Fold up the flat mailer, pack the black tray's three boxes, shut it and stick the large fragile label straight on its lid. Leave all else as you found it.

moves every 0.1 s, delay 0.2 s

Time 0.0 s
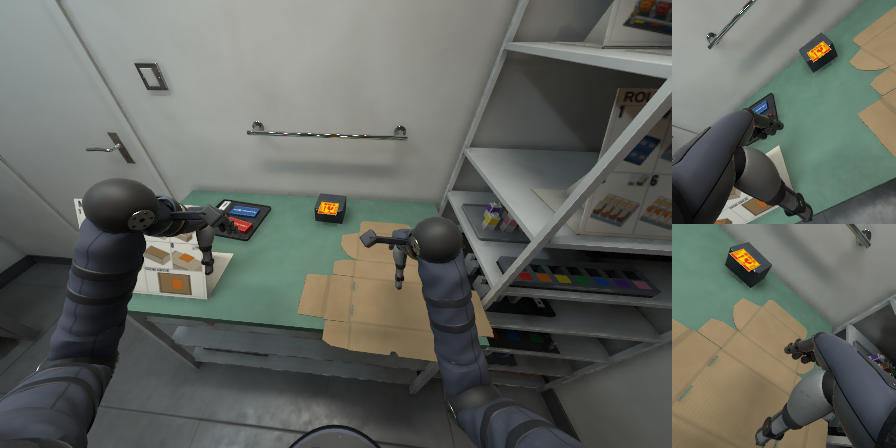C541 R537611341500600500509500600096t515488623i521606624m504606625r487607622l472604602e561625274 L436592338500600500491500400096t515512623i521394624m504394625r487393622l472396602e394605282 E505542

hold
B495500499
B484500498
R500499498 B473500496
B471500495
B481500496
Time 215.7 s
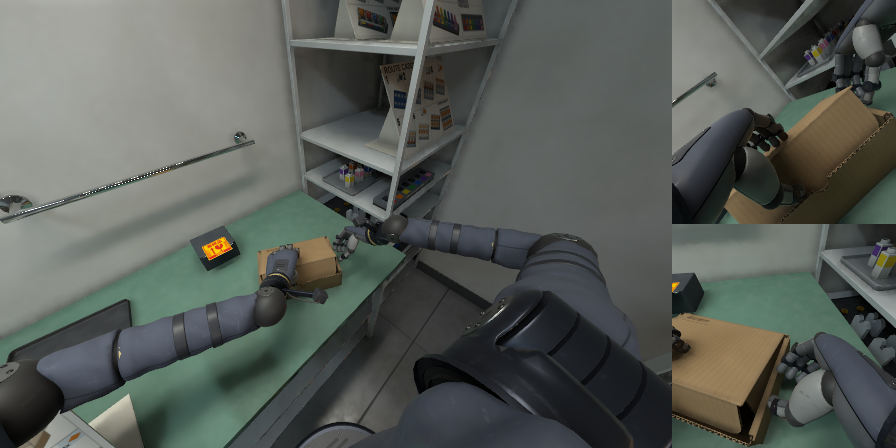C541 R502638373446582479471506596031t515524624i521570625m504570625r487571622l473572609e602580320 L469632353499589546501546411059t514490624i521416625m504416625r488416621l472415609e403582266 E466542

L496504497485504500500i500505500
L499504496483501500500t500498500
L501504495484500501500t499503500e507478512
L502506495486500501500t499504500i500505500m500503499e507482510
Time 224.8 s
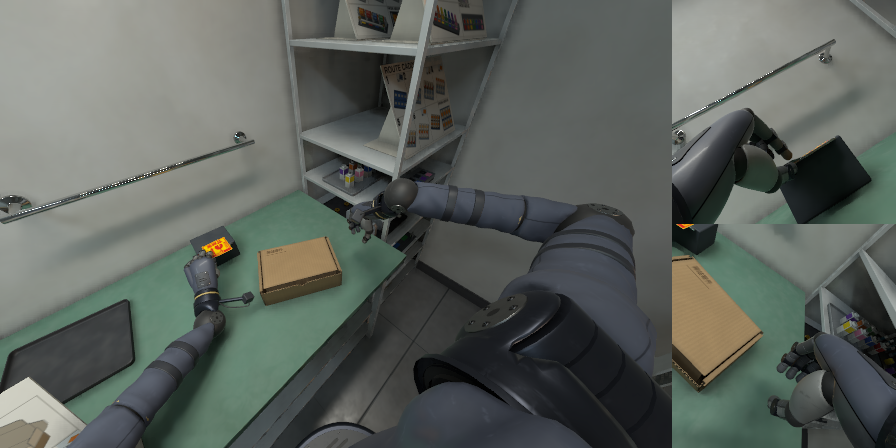C541 R517616372500600500446500584031t515524624i521570625m504570625r487571622l473572609e606564321 L400639369463541583516591463000t515463624i516446626m506457574r490460566l478461559e410612247 E466542

L499499500497500497500t500498499i500503499
L498496501492500493500t500494498i501508498m500500499r500499499
L497493502490500491500t501490496i502512495m500500497r500500497l501500497
L498491503489500491500t501489496i502513495
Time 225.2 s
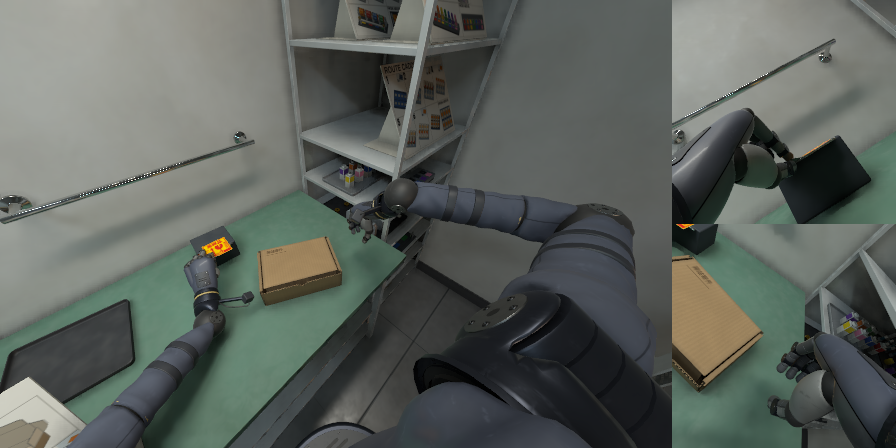C541 R517616372500600500446500584031t515524624i521570625m504570625r487571622l473572609e606564321 L400639369464543583518590461000t515461625i517448626m506457574r490460566l478461559e410612246 E466542

L498491504490500491500t501488496i502510496m500500497r500500497l501499497
L499490505491500492500i501508497m500500497r500500497l501499497
L500489505492500493500m500500497
L501488506493501493500t500488496m500500497r500500497l500500498e490487507
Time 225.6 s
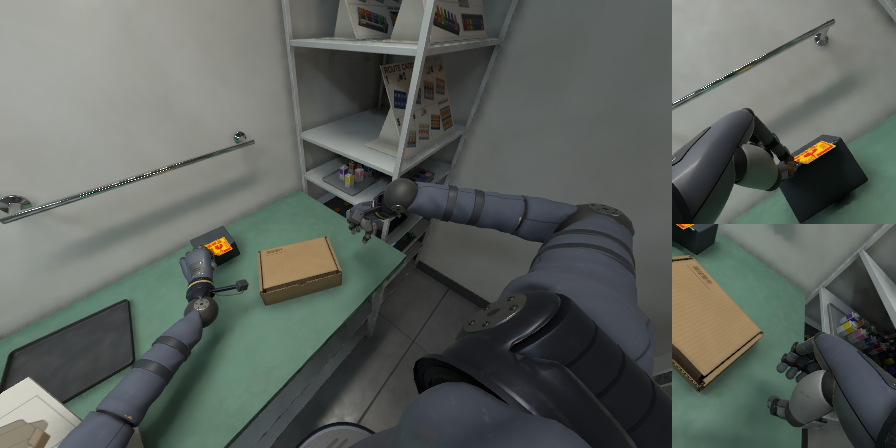C541 R517616372500600500446500584031t515524624i521570625m504570625r487571622l473572609e606564321 L399636371470559575530580448000t516462624i517452624m506457571r490460563l479461556e407612244 E466542

L502488506493500494500i501507498m500500497r500500497l500500498e490485509
L502488506493500494500
L504481503t502486495i501505498m500500497r500499498l500499498
L505470498502500502500
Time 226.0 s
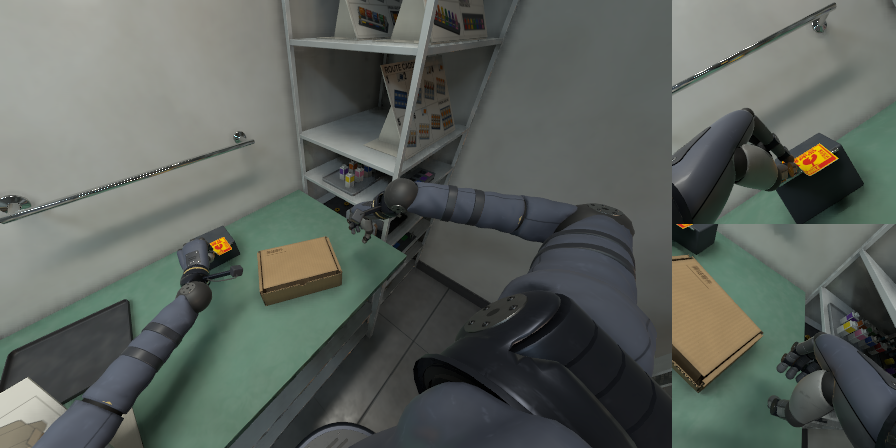C541 R518616372500600500446500584031t515524624i521570625m504570625r487571622l473572609e606564321 L400633373478572566538569438000t514464625i517452624m506457567r490460559l479460553e404606247 E466542

L508461493509500507500t504481494m500499497r500499499
L510456488513501510500r499499499l500499499e494503489
L506473489510500509500t501490497i501505498e496504491
L502491497t503496499i500504499m500499501r499498500l500499500
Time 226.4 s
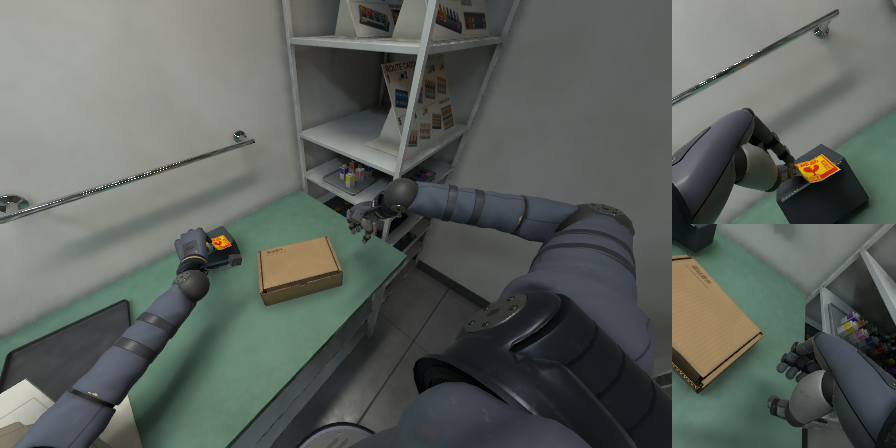C541 R518616372500600500446500584031t515524624i521570625m504570625r487571622l473572609e606564321 L402621373475567570535574442000t514459624i518454624m506456564r490459557l479459552e401605245 E466542

Lm500500502r500499501l500500502
Lt504495499
Lr500500501
Lt505492498i501505498m500500501
